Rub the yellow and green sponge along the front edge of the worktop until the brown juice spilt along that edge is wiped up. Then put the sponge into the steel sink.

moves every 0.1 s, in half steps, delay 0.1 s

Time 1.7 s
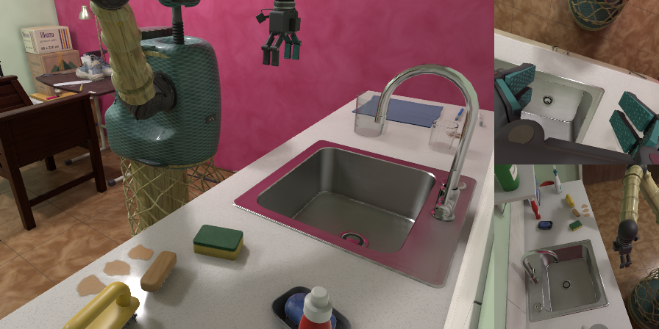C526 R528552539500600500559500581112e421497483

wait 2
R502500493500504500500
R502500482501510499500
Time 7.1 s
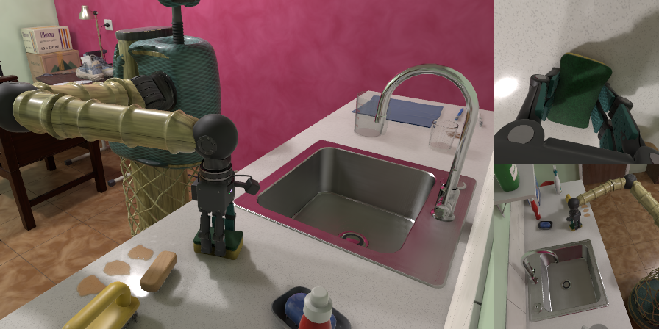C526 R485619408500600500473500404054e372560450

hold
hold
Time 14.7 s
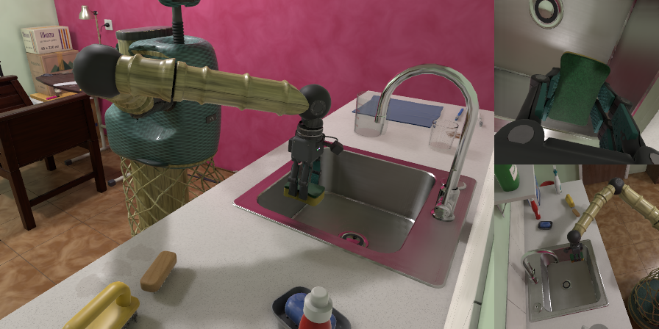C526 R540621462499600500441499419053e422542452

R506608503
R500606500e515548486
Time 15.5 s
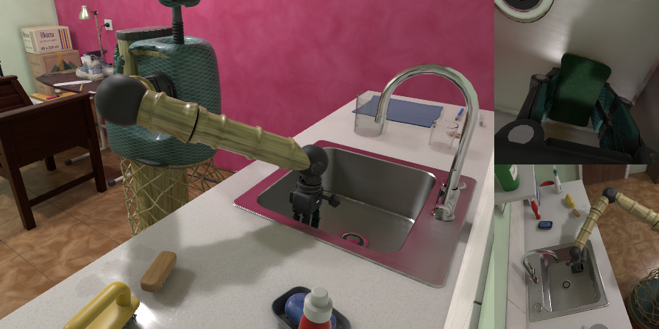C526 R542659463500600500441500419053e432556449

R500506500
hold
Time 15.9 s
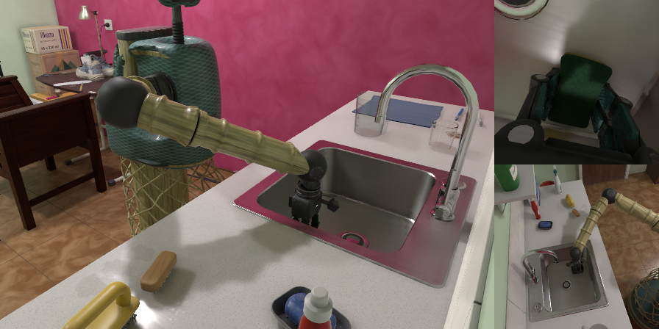C526 R542661463500600500441500419053e432557449

hold
hold
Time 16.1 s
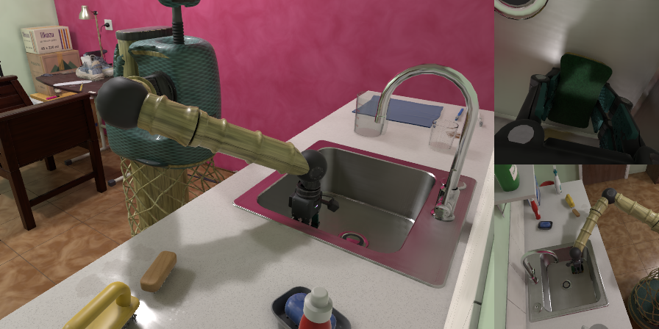C526 R542661463500600500441500419056e432557449

hold
R500494500
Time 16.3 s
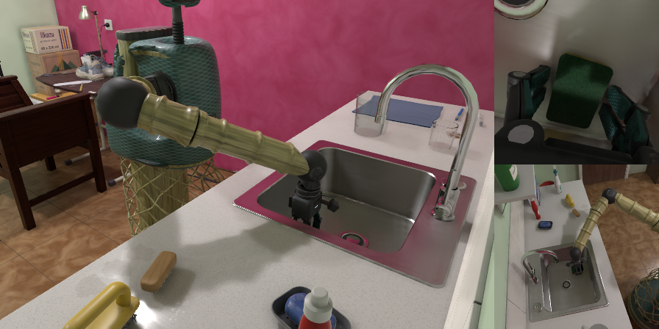C526 R542661463500600500441500419085e432557449

R500470500
R501442501
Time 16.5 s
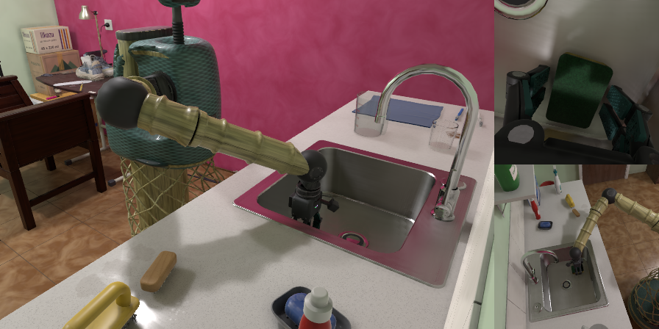C526 R542661463500600500441500419084e432557449

R500416503
R498402504500500500508
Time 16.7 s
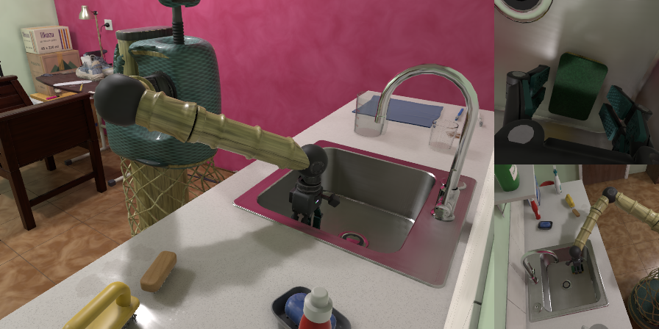C526 R542655463500600500441500419084e431554449

R497398503
R496398504500500500512
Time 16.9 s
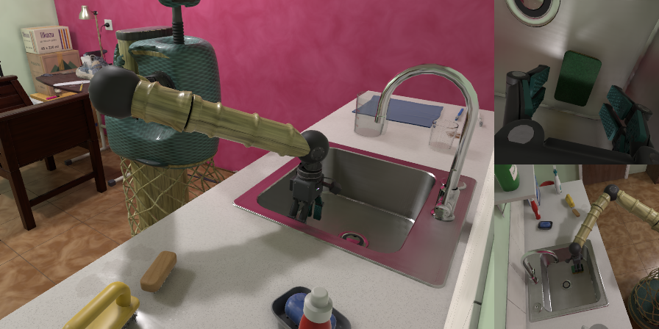C526 R542645463500600500441500419089e428550450

R493398507e479466509
R490398510500500503507e476468509
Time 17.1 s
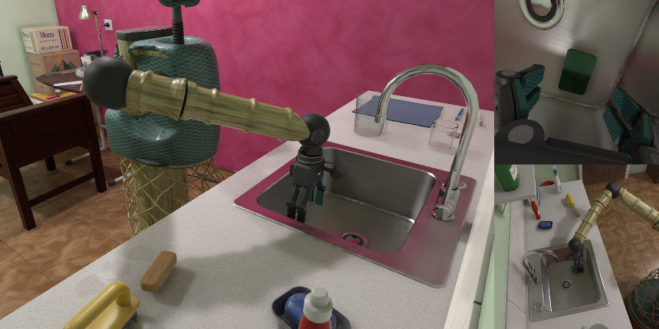C526 R541634463501600500441500419101e425546451

R486400511
R484404512501500501504
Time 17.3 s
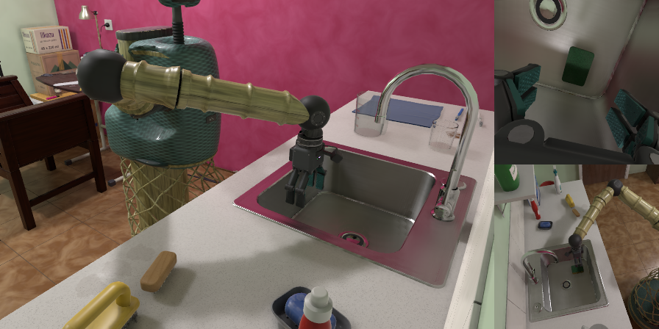C526 R540623464501600500441500419108e423542452

R487416512
R490436510
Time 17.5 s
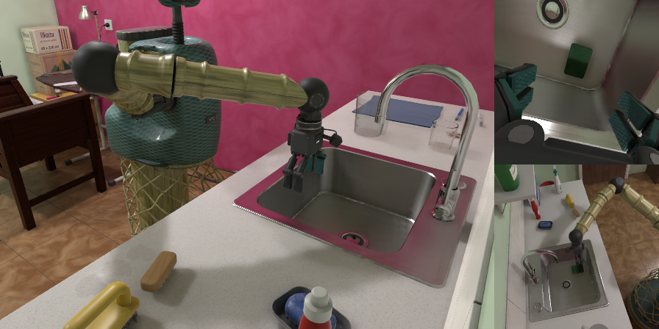C526 R538613465500600500441500419112e420538453

R494466505
hold
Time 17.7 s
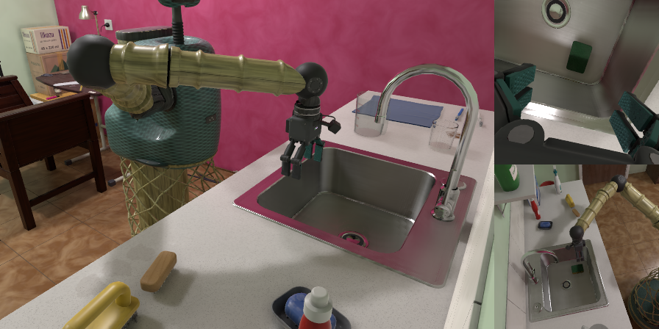C526 R537605466501600500441501419112e418536454

hold
hold
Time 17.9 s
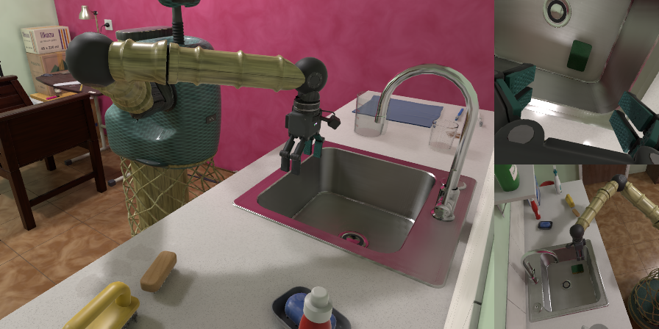C526 R537604467500600500441500419112e418535455

hold
hold
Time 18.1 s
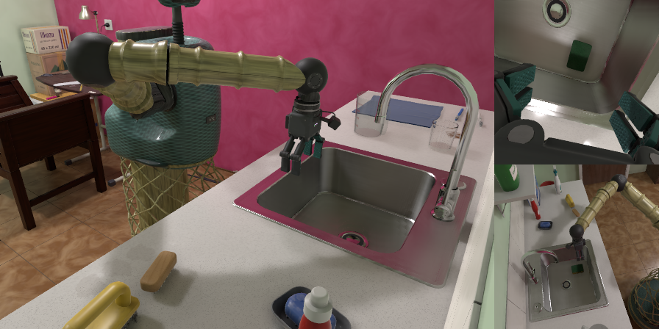C526 R537604466500600500441500419112e418535455

hold
R500500500
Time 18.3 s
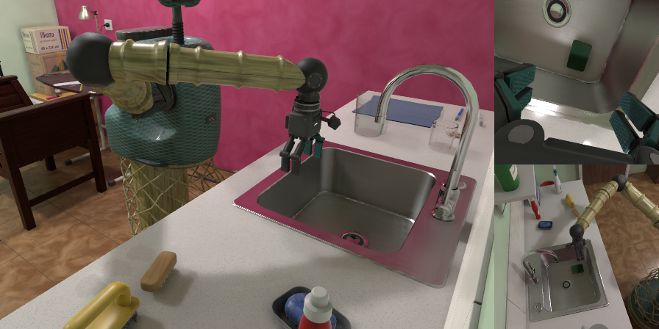C526 R537604467500600500441500419112e418535455

R500500500
hold
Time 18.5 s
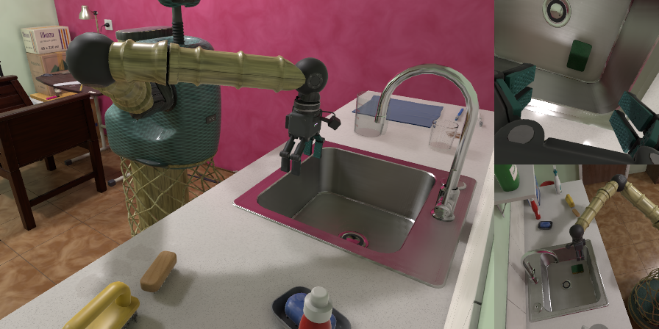C526 R537604466500600500441500419112e418535455

hold
hold
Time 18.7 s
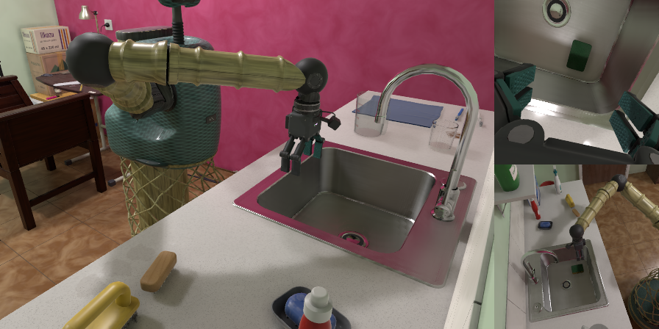C526 R537604466500600500441500419112e418535455

hold
hold
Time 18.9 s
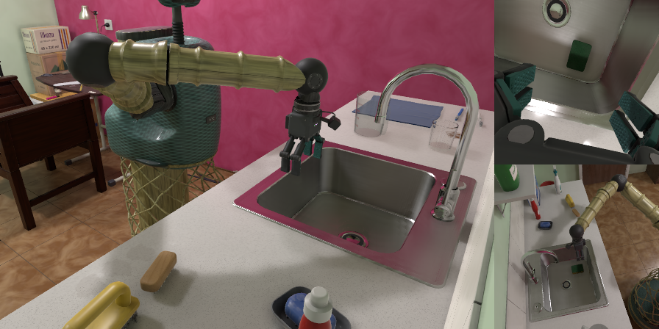C526 R537604466500600500441500419112e418535455

hold
hold
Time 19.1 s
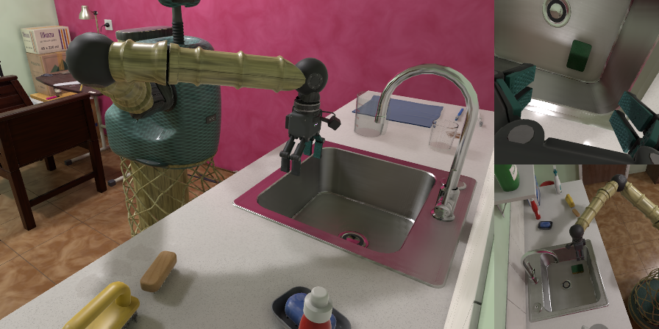C526 R537604466500600500441500419112e418535455

hold
hold
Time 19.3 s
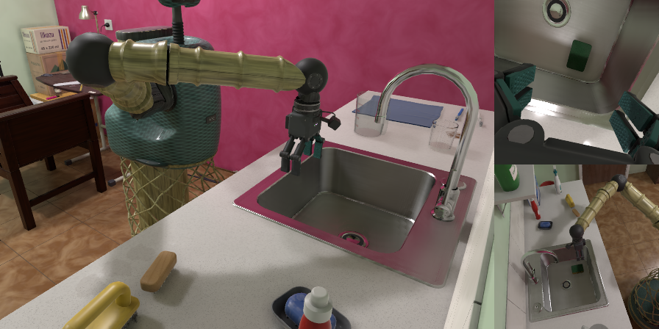C526 R537604466500600500441500419112e418535455

hold
hold
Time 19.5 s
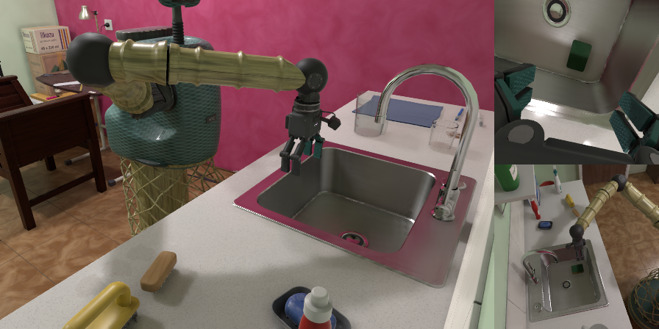C526 R537604466500600500441500419112e418535455

hold
hold
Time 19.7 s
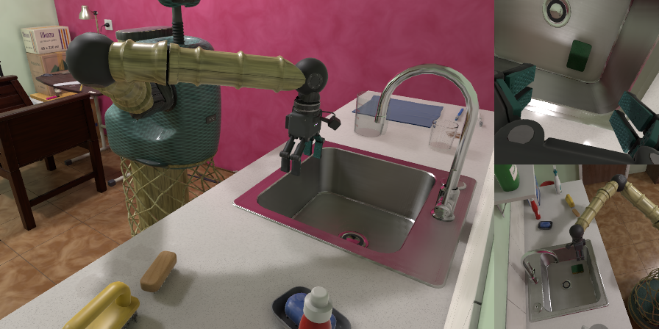C526 R537604466500600500441500419112e418535455

hold
hold
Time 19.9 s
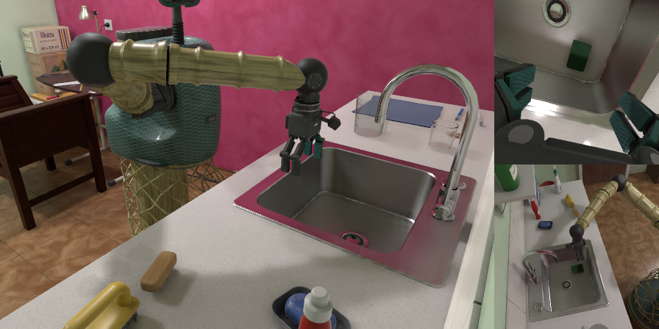C526 R537604466500600500441500419112e418535455

done
